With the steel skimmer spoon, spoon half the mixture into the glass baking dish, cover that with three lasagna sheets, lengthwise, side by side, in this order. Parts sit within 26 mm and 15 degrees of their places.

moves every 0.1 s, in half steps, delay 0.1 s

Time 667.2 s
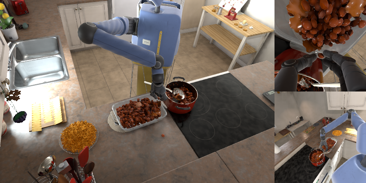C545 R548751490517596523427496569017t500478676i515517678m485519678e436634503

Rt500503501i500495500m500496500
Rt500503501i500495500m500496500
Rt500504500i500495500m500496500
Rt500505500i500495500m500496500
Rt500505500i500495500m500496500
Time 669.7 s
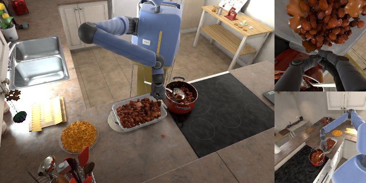C545 R548751490516596523427496569000t500494676i515503678m485504677e436633503

hold
hold
hold
hold
hold
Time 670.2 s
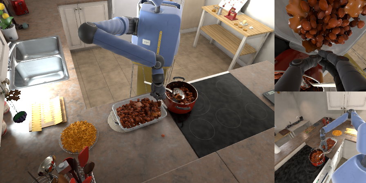C545 R548751490516596523427496569000t500494676i515503677m485504677e436633503

hold
hold
hold
hold
hold
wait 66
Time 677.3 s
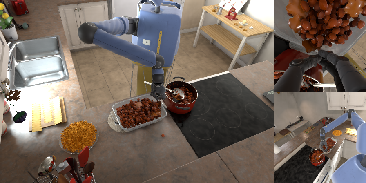C545 R548751490516596523427496569000t500494676i515503677m485504677e436633503

hold
hold
hold
hold
hold
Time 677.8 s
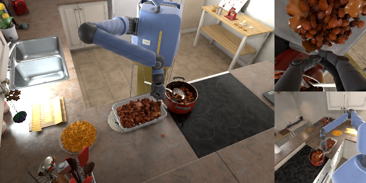C545 R548751490516596523427496569000t500494676i515503677m485504677e436633503

R503502501
R496506501
R489508499
R484510497m500495498
R480510496
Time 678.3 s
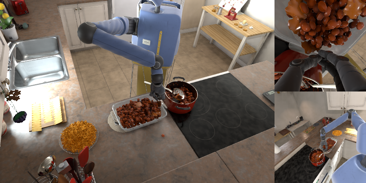C545 R547751489517596523427496569000t500494676i515503678m485503677e435634504

R473510496
R473506496
R473502494
R475492494
R484470495499500503500
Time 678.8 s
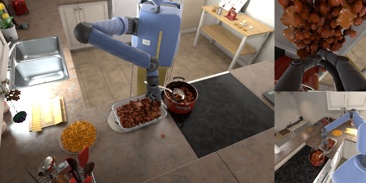C545 R540753488517596523427496569000t500494676i515503678m485502677e430634506

R492452494
R496446493e495464516
R498452494e497468516
R499468496t500498501i500504500m500504501
Rt500497501m500505501
